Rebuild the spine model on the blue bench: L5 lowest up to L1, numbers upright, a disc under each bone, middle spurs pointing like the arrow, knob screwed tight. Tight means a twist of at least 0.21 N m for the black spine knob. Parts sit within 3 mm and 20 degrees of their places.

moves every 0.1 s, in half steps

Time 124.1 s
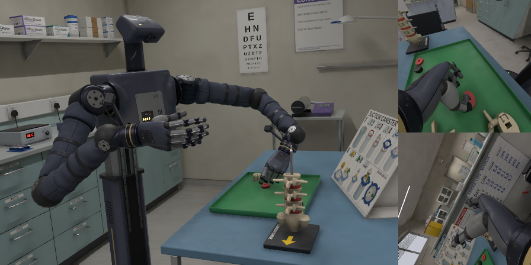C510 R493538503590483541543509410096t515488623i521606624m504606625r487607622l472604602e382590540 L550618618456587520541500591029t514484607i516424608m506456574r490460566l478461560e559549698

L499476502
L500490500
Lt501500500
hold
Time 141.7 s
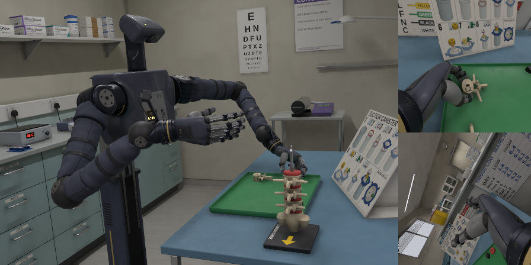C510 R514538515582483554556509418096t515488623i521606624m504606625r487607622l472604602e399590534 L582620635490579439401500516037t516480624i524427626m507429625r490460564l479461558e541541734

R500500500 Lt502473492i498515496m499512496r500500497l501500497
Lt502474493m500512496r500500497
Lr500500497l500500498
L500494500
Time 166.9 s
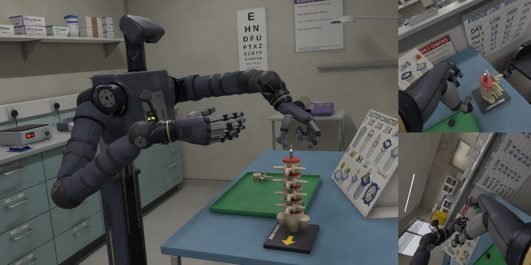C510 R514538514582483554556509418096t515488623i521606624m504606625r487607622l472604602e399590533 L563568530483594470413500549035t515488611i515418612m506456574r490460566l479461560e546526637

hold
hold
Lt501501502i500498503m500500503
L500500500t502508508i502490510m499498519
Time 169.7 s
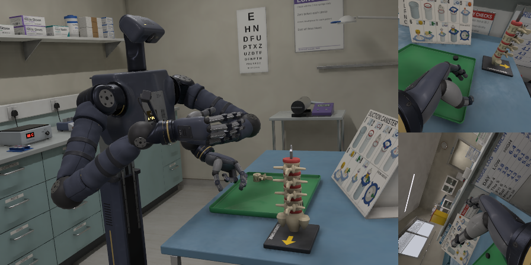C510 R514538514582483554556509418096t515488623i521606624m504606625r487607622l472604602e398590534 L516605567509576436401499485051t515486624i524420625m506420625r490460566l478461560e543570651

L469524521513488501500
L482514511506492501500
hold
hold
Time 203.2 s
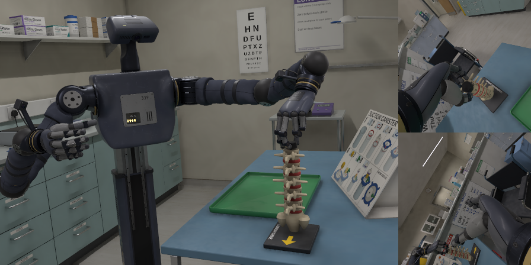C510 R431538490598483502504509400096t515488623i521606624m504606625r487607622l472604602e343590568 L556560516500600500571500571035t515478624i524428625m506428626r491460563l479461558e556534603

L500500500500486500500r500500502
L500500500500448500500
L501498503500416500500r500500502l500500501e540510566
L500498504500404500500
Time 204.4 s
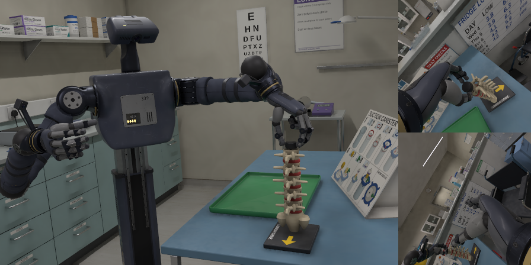C510 R431538490598483502504509400096t515488623i521606624m504606625r487607622l472604602e343590568 L556560516499600500416500554033t515477624i524429625m506429626r491460566l479461560e558531606

L500500500503416499500i500504500m500506500
L499500502501454498500t500501500i500504500m500504500
L499500502500484500500t500501500i500504500m500501499
Lt500497499i499500500m500503499
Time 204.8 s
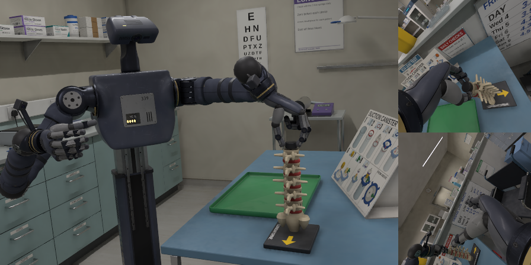C510 R431538490598483502504509400096t515488623i521606624m504606625r487607622l472604602e343590568 L556560516500600500401500517026t515476624i524435625m506434626r491460566l479461560e551530598

L499500502502516501500t500492498i499501499m500504498r499499498l500500498
L500500500502554501500t500494499m500503499r500500497l501500497e531500538
L500500500502584501500t500494499m500503499
L501498503500596500500t500494499i500502500m500504499r500500497l501499497
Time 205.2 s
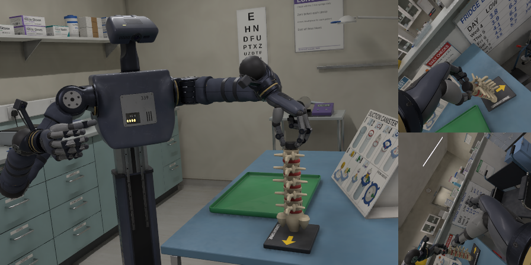C510 R431538490598483502504509400096t515488623i521606624m504606625r487607622l472604602e343590568 L556560517500600501418499557024t515474624i523434625m506435625r491460563l479461557e557531604

L502500501499598502500t500493499r500500497
L500500500499598502500t499492498i500504499m500505498r500500497l500500498e531508553
L500500500499598502500t499491498r500500497l500500498
L500500500499598502500t499490498i500504499m500505498l500500498
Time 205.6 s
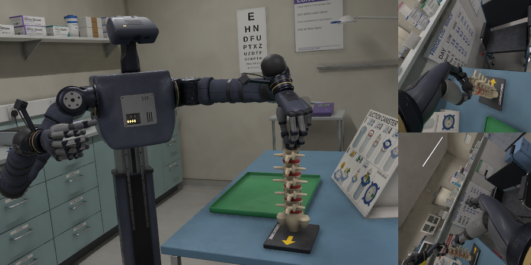C510 R431538490598483502504509400096t515488623i521606624m504606625r487607622l472604602e343590568 L556560517500600501477499597023t516473624i524434625m506435625r491460560l479460554e563533615

L500500500499598502500r500499497l500499498
L500500500499598502500l500499498
L501500498499598502500m500506498
L500500500499600502500i499504499r499499499l500499499
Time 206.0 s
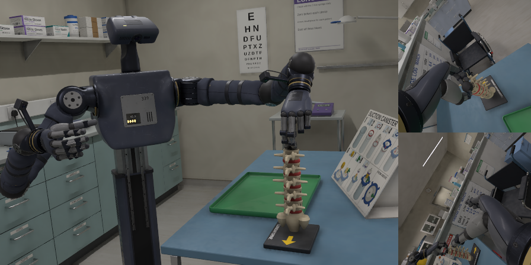C510 R431538490598483502504509400096t515488623i521606624m504606625r487607622l472604602e343590567 L556560517500600501547499588023t516473624i524434625m506435625r491459557l479459552e561536612

L498500499498584499500t499494499i499502500m500503499
L498500499498548499500t500499500i500501500m500501500r500500501l500500501
Lt500501500i500499500m500498500r501501501l500501501
Lt500502500i500497500m500497500
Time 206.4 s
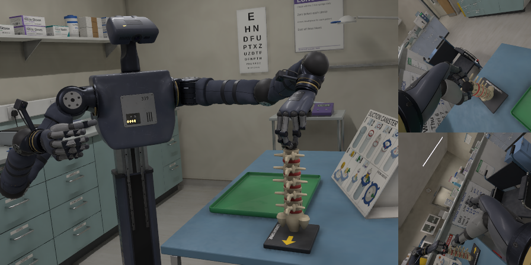C510 R431538490598483502504509400096t515488623i521606624m504606625r487607622l472604602e343590568 L556560516500600500571500570026t516475625i524434625m506434625r491460558l478459552e556534603

Lt500503500i500496500m500496500
Lt500503500i500496500m500496500
Li500498500m500496500r500500501l501500501
Li500499500r499500503l500500503
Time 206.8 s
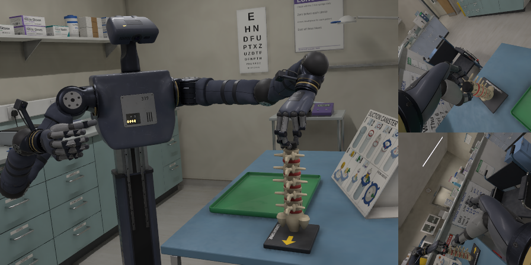C510 R431538490598483502504509400096t515488623i521606624m504606625r487607622l472604602e343590568 L556560516500600500571500570033t516478625i524430625m506429625r491460558l479460553e556534603

Lt499501500i500499500r499501504
Lm501499500r499500506l500501502
Lr500499504l500500502
Lr500499503
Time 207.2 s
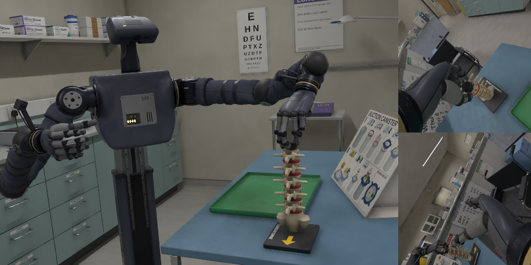C510 R431538490598483502504509400096t515488623i521606624m504606625r487607622l472604602e343590568 L556560516500600500571500570035t515478625i524429625m506428625r490460564l478460556e556534603

Lr500500502l500500502
hold
hold
L502500501500460500500l501500501e525506538
L502500501500418500500
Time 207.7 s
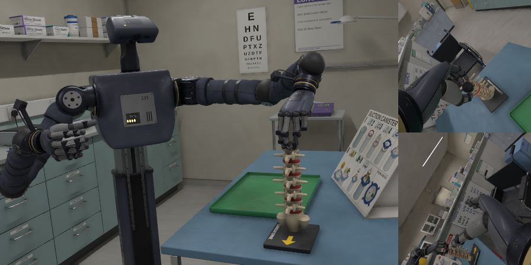C510 R430538490598483502504509400096t515488623i521606624m504606625r487607622l472604602e343590568 L556560516500600501556499583035t515478625i524429625m507428625r490460566l478460558e558534606

L500498504500402500500
L498500504500402500500l500501501
L498498499498402499500
L497500497498402499500e505482509
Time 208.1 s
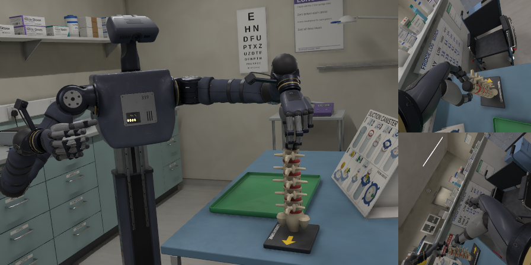C510 R431538490598483502504509400096t515488623i521606624m504606625r487607622l472604602e343590568 L556560517500600501496499600035t515478625i524429625m507428625r490460566l479461559e563535616

L497498497500402500500
L500498500500400500500
L500500500500400500500
L500500500500400500500t500495500i500503500m500504500
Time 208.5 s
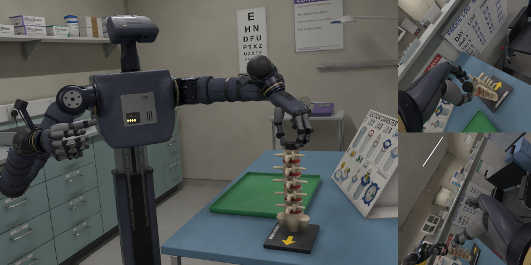C510 R431538490598483502504509400096t515488623i521606624m504606625r487607622l472604602e343590568 L556560517500600500424500565035t515478625i524429625m507428625r490460566l478461559e560531610

L498500499500402500500t500494500i500504500m500505500e454486431
L498500499502408501500t500494500i500504500m500505500
L497500501503440499500t500499500i500504500m500505500
L499500502i500504500m500504500
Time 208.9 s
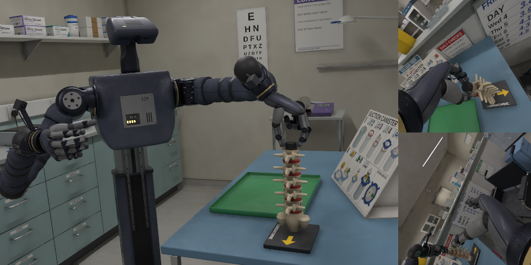C510 R430538490598483502504509400096t515488623i521606624m504606625r487607622l472604602e343590567 L556560516500600500401500517026t514474625i524433625m507433626r490460566l478461559e552529598

Lt501496499i499500500m500502499
L501500503499506502500t501491498i499501500m500503499r500499498l501500499
L500500500499540502500t501486497i499502499m499504498r500500497l501500497
L500500500500578500500i500504499e544504557
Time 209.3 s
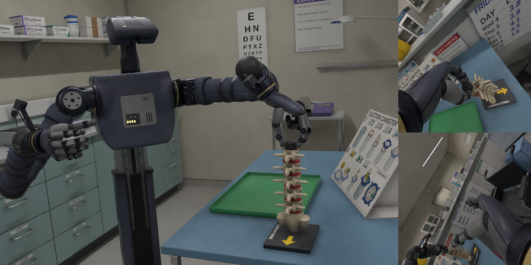C510 R430538490598483502504509400096t515488623i521606624m504606625r487607622l472604602e343590567 L556560516500600500407500536024t515473625i523434625m506434625r490460564l479461557e553530600

L502500501500596500500t500487497i500505499m500505498r500500497l501500497
L502500501500598500500i500505499r500500497l501499497
L503500499499598502500
L501500498499600502500m500505498r500500497l500500498
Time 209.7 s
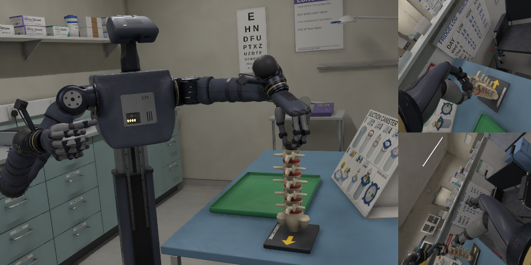C510 R431538490598483502504509400096t515488623i521606624m504606625r487607622l472604602e343590568 L556560517500600501446499584023t515472625i524434625m506434625r490460561l479460554e562532613

L500500500499600502500l500500498e515506529
L500500500499600502500
L501500498499598502500r500499498l500499498
L501500498499598502500
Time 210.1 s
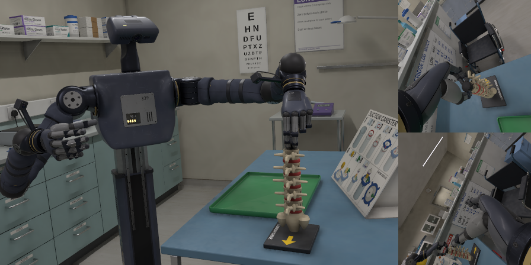C510 R431538490598483502504509400096t515488623i521606624m504606625r487607622l472604602e343590568 L556560517500600501525499597023t515472625i524434625m506434625r490460558l479460552e563534615

L501500498499598502500
L499502497499592502500t499491498i499504499m500504499r500499499
L498500499499560502500t499497500i500501500m500501500r499500500
Lt500501500i500499500m500499500r500500501
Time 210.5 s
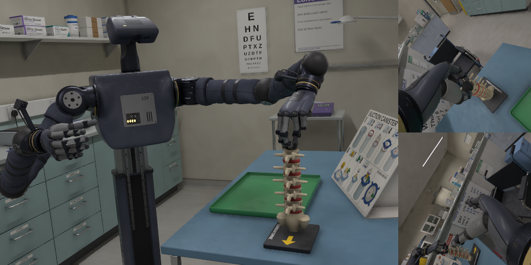C510 R431538490598483502504509400096t515488623i521606624m504606625r487607622l472604602e343590568 L556560516500600500570500572024t515473625i524434625m506434625r490459557l479459551e556533604

L500500500500504500500t500502500i500498500m500498500
Lt500503500i500496500m500496500
Lt500504500i500495500m500495500
Li500497500r500500502l500501502
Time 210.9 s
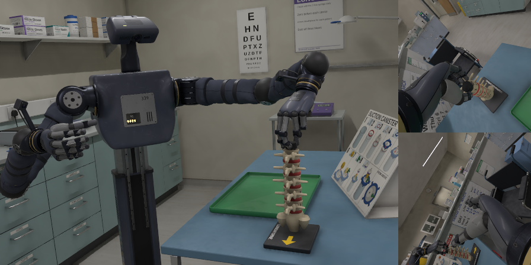C510 R431538490598483502504509400096t515488623i521606624m504606625r487607622l472604602e343590568 L556560516500600500571500571033t515477625i524429625m506429625r491459558l479459552e556533604

Ll500501505
Lr499499504l500501504
Lr499500504
Ll500500502
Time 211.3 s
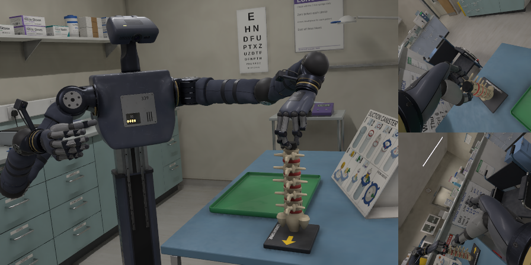C510 R431538490598483502504509400096t515488623i521606624m504606625r487607622l472604602e343590568 L556560516500600500571500571035t515478625i524429625m506428625r490459563l478461556e556533603

Lr500500502
Lr500500502
Ll501500502
hold
L500500500500494500500r500501501
L500500500500460500500l500500501
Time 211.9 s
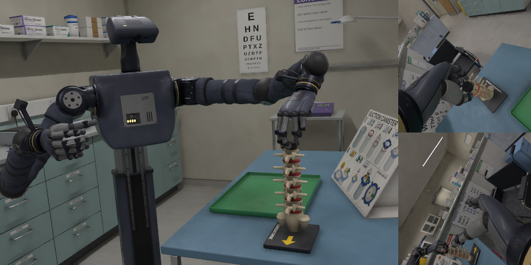C510 R431538490598483502504509400096t515488623i521606624m504606625r487607622l472604602e343590568 L556560516500600500571500571035t515478625i524429625m506428625r490459565l479461559e556533604

L501500503501422498500e540508566
L500498504500406500500
L498498504497402501500
L496500498498402499500
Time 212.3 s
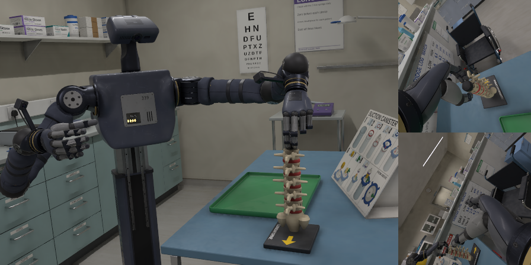C510 R431538490598483502504509400096t515488623i521606624m504606625r487607622l472604602e343590568 L557560517500600501513499599035t515478625i524429625m506428625r490460566l479461559e563534616

L497498497500402500500
L499498497499402502500
L498500499500400500500
L498500499500400500500e473482448
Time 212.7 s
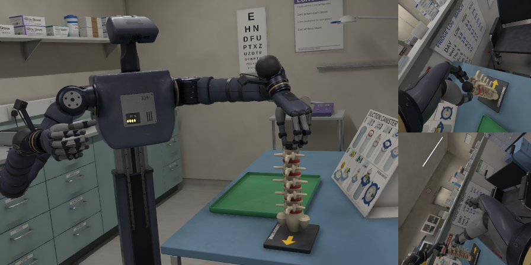C510 R431538490598483502504509400096t515488623i521606624m504606625r487607622l472604602e343590568 L556561517500600500444499583035t515478625i524429625m506428625r490460566l479461559e562532613

L498498499500402500500t500494499i500504500m500504500
L500500500502402501500t500493499i500505500m500505500
L499502502503408499500i500505500
L498500499503440499500t500501500i500505500m500505500e463486455
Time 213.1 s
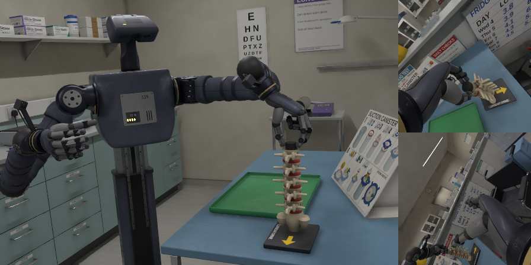C510 R430538490598483502504509400096t515488623i521606624m504606625r487607622l472604602e343589568 L556560517500600500404500527026t515474624i524433625m506432625r490460566l479461559e553529600

L500500500t501499500i500501500m500501500
L501500503502496501500t501494499i499502499m500502499r500500499l500500499
L499500502500506500500t501488497i499503498m500503498r500500497l501500497
L500500500500540500500t501488497i499504499m500504498
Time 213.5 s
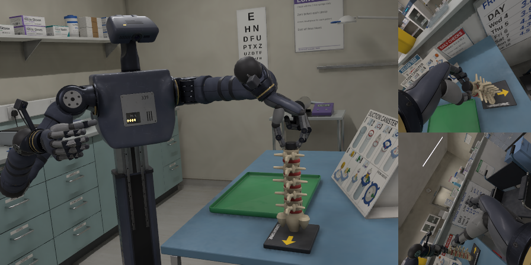C510 R431538490598483502504509400096t515488623i521606624m504606625r487607622l472604602e343590568 L556560516500600500402500518025t515474624i524434625m506434625r490460565l478461559e552528598

L500500500502576501500t500492498m500503499r500500497l501499497
L502498501500594500500r500500497l501499498
L502500501499598502500t500491498m500504499l500500498
L502500501499600502500t500490498i500505499r500500497l500500498e535512559
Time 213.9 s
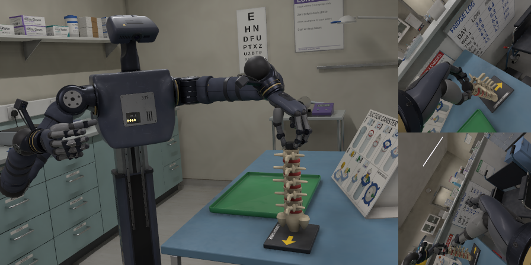C510 R431538490598483502504509400096t515488623i521606624m504606625r487607622l472604602e343590568 L556560517500600501432499573024t516473624i523435625m506434625r490460561l479460555e560531610

L500500500500600500500t499489498m500504499l500500498
L500500500500598500500r500499497l500499498
L502500501499598502500l500499498
L503500499499598502500r500499498
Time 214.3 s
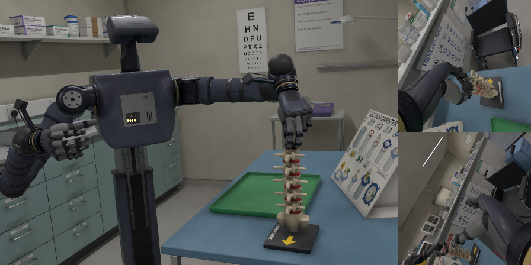C510 R431538490598483502504509400096t515488623i521606624m504606625r487607622l472604602e343590568 L556560517501600501498499600023t515472624i524435625m506434625r490459558l478459552e564533617

L501500498499598502500
L501500498501598503500r500499499l500499499
L501502498501592503500t499492498i499504499m500503499
L498500499499560502500t500497500i500501500m500501500
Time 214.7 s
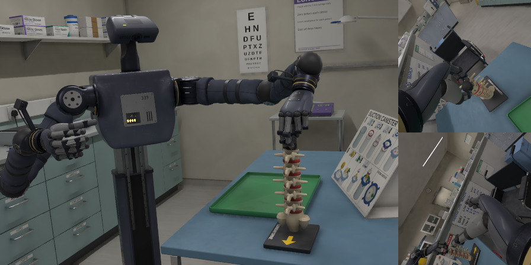C510 R431538490598483502504509400096t515488623i521606624m504606625r487607622l472604602e343590568 L556560517500600500563500577023t516472625i524435625m506434625r490459557l478458551e558534606

L498500499t500501500i500499500m500499500r500501501l500501501
Lt500502500i500497500m500497500
Lt499503500i500496500m500496500
Lt499504500i500495500m500495500
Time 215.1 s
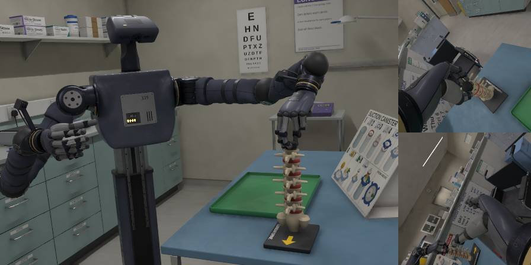C510 R431538490598483502504509400096t515488623i521606624m504606625r487607622l472604602e343590568 L556560516500600500571500571029t516475625i524432625m506431625r490460558l478459552e556533604

Lm500497500r500500502l501501502
Lr500499505l501502503
Ll501501505
Li499500500r500500503
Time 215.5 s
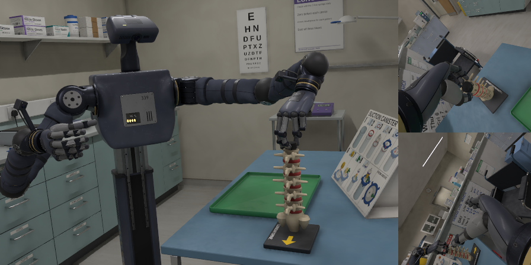C510 R431538490598483502504509400096t515488623i521606624m504606625r487607622l472604602e343590568 L556560516500600500571500571035t515478625i524428626m506428625r490459562l479461555e556533604

Lr500500502l500500503
Lr500500502
Ll500500502
Lr500500502
hold
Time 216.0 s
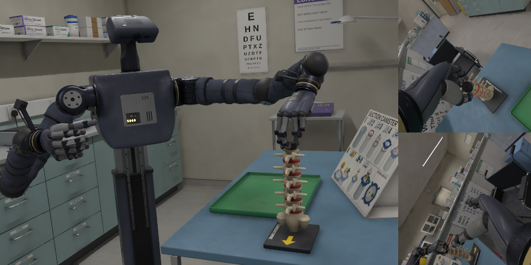C510 R431538490598483502504509400096t515488623i521606624m504606625r487607622l472604602e343590568 L556560516500600500571500571035t515478625i523428625m506428625r490459565l478461559e556533604

L500500500500494500500r500501501
L500500500501460498500e525502538
L502500501501424498500
L500498504498406499500
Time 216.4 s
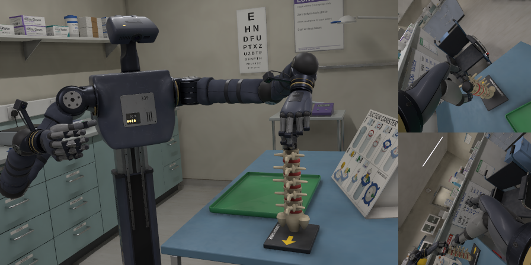C510 R431538490598483502504509400096t515488623i521606624m504606625r487607622l472604602e343590568 L556561516501600501540499592035t515478625i523428625m506428625r490460566l479461559e561534611

L498498504497402501500
L497498501497402501500
L497498497500402500500
L499500497500402500500
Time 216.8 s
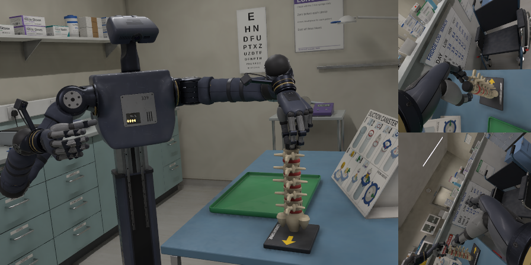C510 R431538490598483502504509400096t515488623i521606624m504606625r487607622l472604602e343590568 L556560517500600501469499595035t515478625i523428625m506428625r490460566l479461559e564532617

L499500497500402500500e483480466
L500498500500400500500
L500498500500400500500t500494499i500505500m500504500
L498500499500400500500t500493500
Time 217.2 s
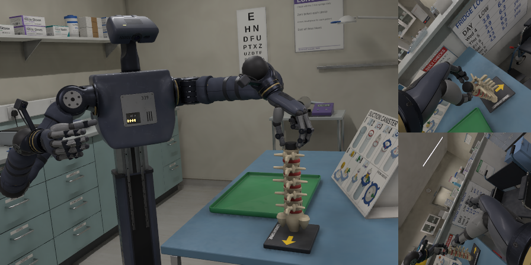C510 R431538490598483502504509400096t515488623i521606624m504606625r487607622l472604602e343590568 L556560517500600500414500551030t515476625i523431626m506430625r490460566l479461559e559529607

L498502499503408499500i500506500m500504501e450484431
Re500500500 L500500500503442499500t500501500i500505500m500504500
Lt501498499i500501500m500501500
L501502503502496501500t501493498i500502499m500502499l500500499
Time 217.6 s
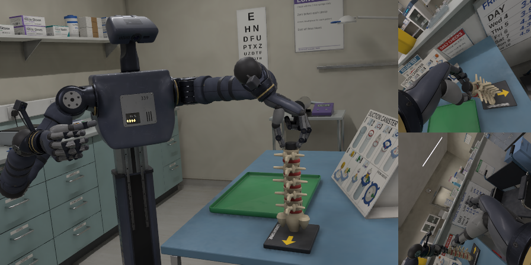C510 R430539490598483502504509401096t515488623i521606624m504606625r487607622l472604602e343590568 L556560516501600500402500518026t515475625i524435626m506433625r490460566l479461559e552528598

L499500502500506500500t501487497i500503498m500502498r500500497l501500497
L499500502500540500500t501486497i499504499m500504498
L502498501502576501500r500500497e543502556
L504498502502594501500t500489498i499505499m500505499r500500497l501500498
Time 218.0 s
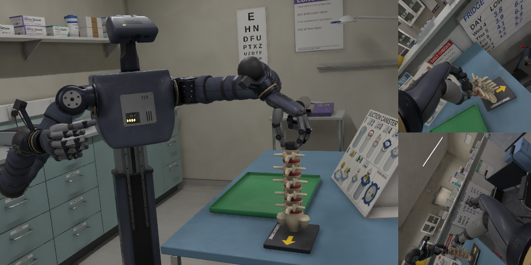C510 R430538490598483502504509400096t515488623i521606624m504606625r487607622l472604602e343590568 L556561516500600501411500545024t515472624i523435625m506433625r490460563l479461557e556528604

L502500501499598502500l500500498
L502500501499600502500t500489497m500504499r500500497l500500498
L502500501499600502500r500500497l500500498
L500500500499600502500
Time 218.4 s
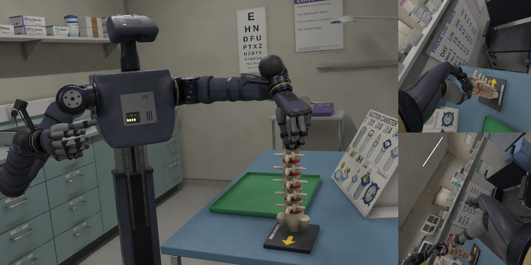C510 R431538490598483502504509400096t515488623i521606624m504606625r487607622l472604602e343589568 L556561517500600501472499596023t516472624i524435625m506434625r491460559l479461554e563532616

L503500499499598502500t499489497r499499498l500499498e506506511
L503500499499598502500
L501500498500598500500
L501500498499600502500r500499499l500499499
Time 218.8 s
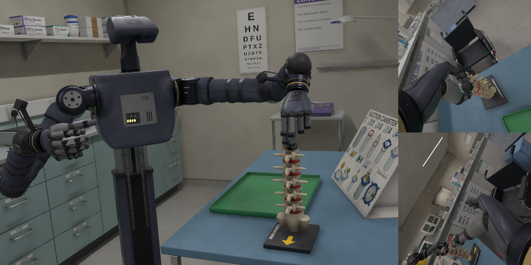C510 R430538490598483502504509400096t515488623i521606624m504606625r487607622l472604602e343590568 L556561517501600501542499591023t516472624i524434625m506434625r490459558l479460552e562533614

L501500498499594502500t499492498i499504499m500503499
L498500499499560502500t500497500i500501500m500501500
L498500499t500501500i500499500m500499500r500501501l500501501
Lt500502500i500498500m500497500
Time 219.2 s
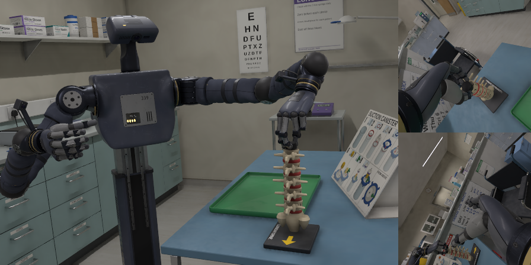C510 R431538490598483502504509400096t515488623i521606624m504606625r487607622l472604602e343590568 L556560516500600500571500570026t516474625i524433625m506433625r490459557l478459552e557532604

Lt499503500i500496500m500496500
L500500500t499503500i500495500m500495500
Lt499503500m500497500r500500501l501500501
Lr500500503l500500503
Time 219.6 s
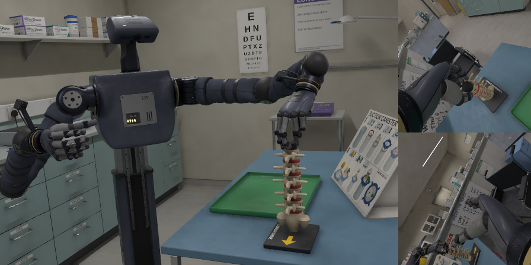C510 R431538490598483502504509400096t515488623i521606624m504606625r487607622l472604602e343590568 L556561516500600500571500570034t515477625i524428625m506428625r490460559l478460553e556532604

Lr500501504
hold
Lr500500502l500500502
Lr500500502
Lr500500502
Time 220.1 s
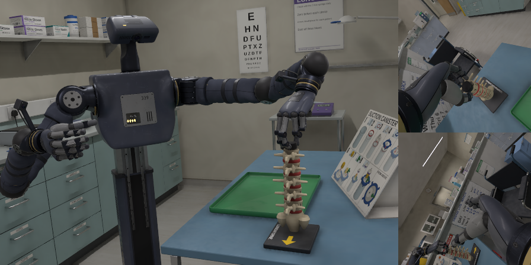C510 R431538490598483502504509400096t515488623i521606624m504606625r487607622l472604602e343590568 L556560516500600500571500570035t515478625i524428625m506428625r490461563l478460557e556532604

L500500500500494500500r500500502l501500502
L500500500500460500500
L502500501501424498500r500499502
L500498504500406500500l500501501e537498565
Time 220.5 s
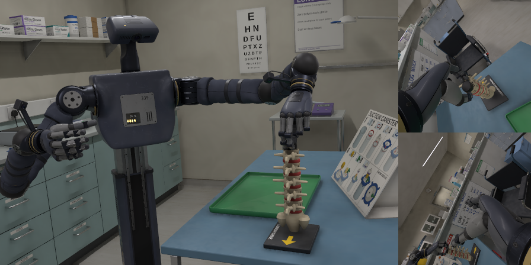C510 R431538490598483502504509400096t515488623i521606624m504606625r487607622l472604602e343590568 L556561516501600501540499591035t515478625i524428625m506428625r490460565l479460558e560534610

L498496504497402501500
L497498501497400501500
L497500497500400500500
L499500497500402500500
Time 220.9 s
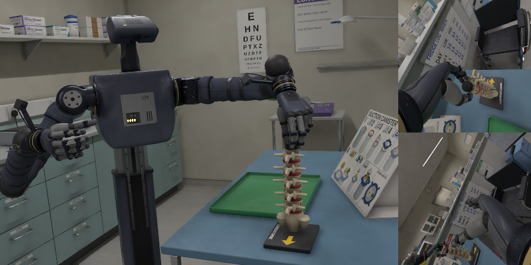C510 R431538490598483502504509400096t515488623i521606624m504606625r487607622l472604602e343590568 L556560517500600501469499595035t515478625i524428625m506428625r490460566l478461559e564531617

L499498497500402500500e482480463
L500498500500400500500
L498498499500400500500t500495500i500504500m500504500
L498500499500400500500t500494500i500505500
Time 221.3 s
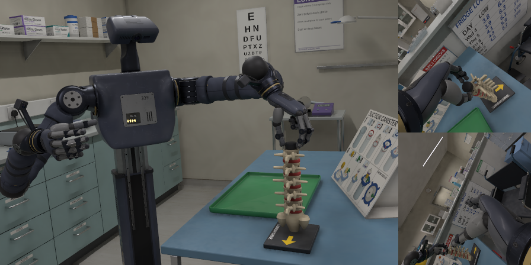C510 R431538490598483502504509400096t515488623i521606624m504606625r487607622l472604602e343590568 L556560517500600500419500558033t515477625i524429625m506429625r490460566l478461559e559528608

L498500499503408499500i500505500m500504500e448484430
L499500502503442499500t500499500i500505500m500504500
Lt500499499i500502500m500502500
L501500503502496501500t500494498
